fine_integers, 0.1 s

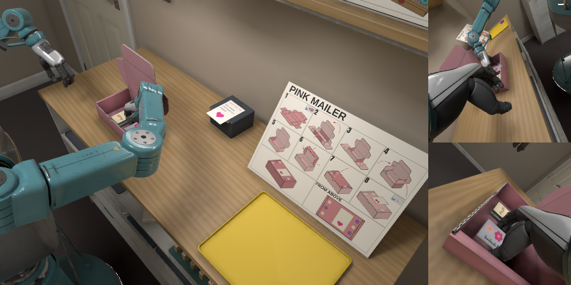R 529 79 837, 0 0 -100, 3 100 0, 63, tips 15 6 125, 21 84 125, 4 84 125. L 399 320 973, 0 0 -100, -38 93 0, 39, tips 15 -20 125, 21 -74 125, 4 -74 125. Base. Camera 134 -737 1630, 48 51 -71, 73 -69 0
52883,7948,83729,408,31386,40,6256,1541,633,12458,2141,8425,12528,367,8355,12497,39912,32028,97329,-6003,30810,20,3916,1486,-1959,12460,2137,-7362,12539,409,-7389,12498,0,0,0

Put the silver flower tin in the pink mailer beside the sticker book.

52878,7939,85334,407,31384,27,6168,1545,882,12459,2140,8324,12528,368,8459,12512,39903,32036,97338,-6003,30811,20,3936,1506,-1931,12427,2142,-7431,12548,390,-7421,12504,2,-1,0
